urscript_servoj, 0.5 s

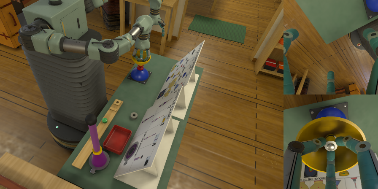R joints 87 -9 -81 74 -137 121 170, 468 142 142, 0 -1 -100, 64 77 -1, 21, tips 0 -19 146, 17 9 146, -16 9 147. L joints 113 62 -108 107 -114 108 -81, 454 358 190, 0 0 -100, 0 -100 0, 133, tips 0 75 147, 64 -37 147, -65 -37 146. Torso joints 294. Base. Camera 810 -808 915, -21 64 -74, 92 38 7
servoj([1.5219, -0.1617, -1.4207, 1.2836, -2.3958, 2.1194, 2.9736]) # right
rq_move(217) # right
set_thumb([0.000, -0.019, 0.146]) # right
set_index([0.017, 0.009, 0.146]) # right
set_middle([-0.016, 0.009, 0.147]) # right
servoj([1.9701, 1.0796, -1.8824, 1.8655, -1.9909, 1.8904, -1.4191]) # left
rq_move(16) # left
set_thumb([0.000, 0.075, 0.147]) # left
set_index([0.064, -0.037, 0.147]) # left
set_middle([-0.065, -0.037, 0.146]) # left
set_torso([0.294])
set_base([0.000, 0.000, 0.0000])

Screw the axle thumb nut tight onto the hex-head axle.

servoj([1.5308, -0.1605, -1.4351, 1.2862, -2.3712, 2.0995, 2.8122]) # right
rq_move(210) # right
set_thumb([0.000, -0.020, 0.146]) # right
set_index([0.018, 0.010, 0.146]) # right
set_middle([-0.017, 0.010, 0.146]) # right
set_index([0.064, -0.038, 0.146]) # left
set_middle([-0.065, -0.037, 0.147]) # left
set_base([0.000, 0.000, -0.0001])
